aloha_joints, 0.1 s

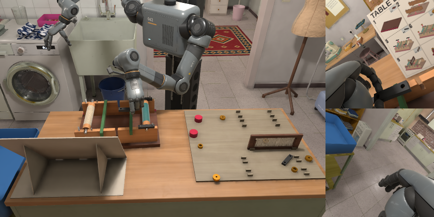R joints 50 135 -72 114 -78 33 -155, 425 -510 224, 0 -1 -100, 91 -42 0, 96, tips 17 -13 122, 29 106 123, 6 107 125, -18 107 121. L joints 28 -1 -16 102 -31 -115 60, 565 192 165, -1 1 -100, -59 -81 0, 4, tips 16 -31 107, 25 -58 109, 6 -45 63, -13 -42 56. Torso joints 702. Base. Camera 1203 823 839, -64 -48 -60, -61 80 1
[0.495, -0.011, -0.272, 1.780, -0.545, -2.016, 1.045, 0.04, 0.016, -0.031, 0.107, 0.025, -0.058, 0.109, 0.006, -0.045, 0.063, -0.013, -0.042, 0.056, 0.876, 2.363, -1.265, 1.989, -1.369, 0.577, -2.697, 1.00, 0.017, -0.013, 0.122, 0.029, 0.106, 0.123, 0.006, 0.107, 0.125, -0.018, 0.107, 0.121, 0.702, 0.000, 0.000, 0.000]

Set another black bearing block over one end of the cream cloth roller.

[0.647, -0.021, -0.284, 1.563, -0.488, -1.978, 1.157, 0.00, 0.018, -0.041, 0.103, 0.024, -0.048, 0.104, 0.006, -0.044, 0.064, -0.013, -0.042, 0.056, 0.875, 2.361, -1.263, 1.988, -1.369, 0.579, -2.696, 1.00, 0.017, -0.013, 0.122, 0.029, 0.106, 0.124, 0.006, 0.107, 0.125, -0.018, 0.107, 0.121, 0.702, 0.000, 0.000, 0.000]
